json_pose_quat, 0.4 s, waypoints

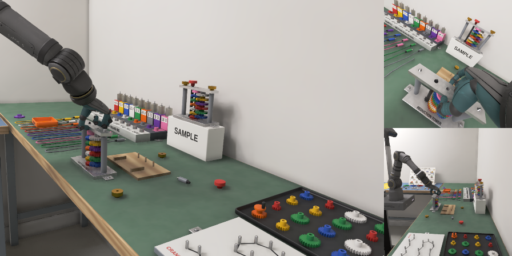R 472 -109 109, -7 32 -94, 100 1 -7, 15, tips 14 20 90, 14 59 91, 5 37 54. Base. Camera 125 -975 333, 61 76 -22, 78 -62 7
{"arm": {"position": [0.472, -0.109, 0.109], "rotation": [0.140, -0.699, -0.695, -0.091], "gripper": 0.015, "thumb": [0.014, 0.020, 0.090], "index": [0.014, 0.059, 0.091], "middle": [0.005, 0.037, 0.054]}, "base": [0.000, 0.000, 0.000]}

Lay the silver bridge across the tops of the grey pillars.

{"arm": {"position": [0.471, -0.110, 0.105], "gripper": 0.001, "thumb": [0.015, 0.030, 0.087], "index": [0.015, 0.049, 0.087]}}
